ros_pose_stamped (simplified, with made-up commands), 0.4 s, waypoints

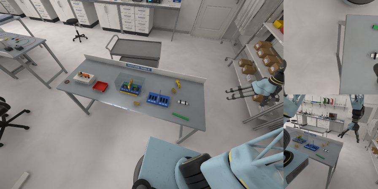R 588 -322 381, 0 0 -100, 0 100 0, 152, tips 0 -93 176, 30 121 160, 0 90 178, -30 121 160. Base. Camera 10 226 963, 56 18 -81, 31 -95 0
pose: {position: {x: 0.5882, y: -0.3223, z: 0.3812}, orientation: {x: 0.000, y: -1.000, z: 0.000, w: 0.000}}
gripper: {position: 0.1523}
thumb: {thumb_x: 0.0000, thumb_y: -0.0929, thumb_z: 0.1758}
index: {index_x: 0.0303, index_y: 0.1212, index_z: 0.1600}
middle: {middle_x: 0.0000, middle_y: 0.0901, middle_z: 0.1782}
ring: {ring_x: -0.0303, ring_y: 0.1212, ring_z: 0.1600}
base: {forward: 0.0000, left: 0.0000, turn_left: 0.000}

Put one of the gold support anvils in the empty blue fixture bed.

pose: {position: {x: 0.5979, y: -0.3035, z: 0.3700}, orientation: {x: -0.013, y: -1.000, z: 0.000, w: 0.000}}
gripper: {position: 0.1498}
thumb: {thumb_x: 0.0000, thumb_y: -0.0867, thumb_z: 0.1759}
index: {index_x: 0.0303, index_y: 0.1247, index_z: 0.1564}
middle: {middle_x: 0.0000, middle_y: 0.0841, middle_z: 0.1782}
ring: {ring_x: -0.0303, ring_y: 0.1247, ring_z: 0.1564}
